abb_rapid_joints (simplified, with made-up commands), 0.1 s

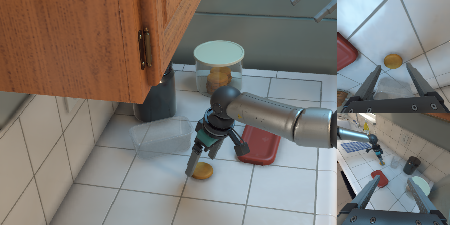R joints 47 10 -14 136 -124 110 3, 383 7 1227, 52 67 -53, 84 -52 15, 80. L joints 60 62 -65 77 79 -64 -2, 511 364 952, 35 -11 -93, 26 96 -2, 73. Torso joints 323. Camera 31 1287 1813, 43 -71 -56, -87 -48 -6
T_ROB_R: MoveAbsJ [47.4,10.5,-13.6,136.4,-123.8,109.8,3.0], v10, fine, tool0;
T_ROB_R: g_MoveTo 80.0;
T_ROB_L: MoveAbsJ [59.8,61.6,-65.0,77.2,78.8,-63.6,-2.4], v10, fine, tool0;
T_ROB_L: g_MoveTo 72.8;
Set_torso [323.2];

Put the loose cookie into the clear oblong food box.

T_ROB_L: MoveAbsJ [58.2,60.5,-65.3,76.2,77.7,-61.4,-2.4], v150, fine, tool0;
